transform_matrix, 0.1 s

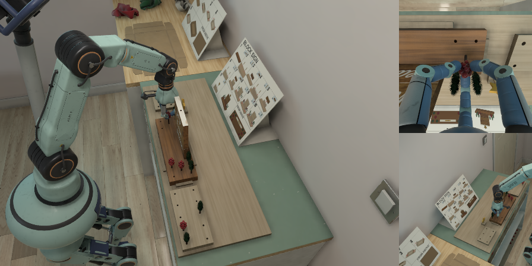R 386 219 105, 0 0 -100, 50 86 0, 17, tips 0 -17 145, 14 8 145, -13 8 145. Base. Camera 257 -720 1033, 18 64 -74, 97 -25 2
matrix: -0.864 0.503 0.000 0.386 0.503 0.864 -0.002 0.219 -0.001 -0.002 -1.000 0.105; gripper: 0.017; thumb: 0.000 -0.017 0.145; index: 0.014 0.008 0.145; middle: -0.013 0.008 0.145
base: 0.000 0.000 0.000

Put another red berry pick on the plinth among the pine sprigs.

matrix: -0.864 0.503 0.001 0.386 0.503 0.864 -0.002 0.219 -0.002 -0.002 -1.000 0.102; gripper: 0.002; thumb: 0.000 0.004 0.133; index: -0.012 -0.008 0.125; middle: 0.013 -0.008 0.126
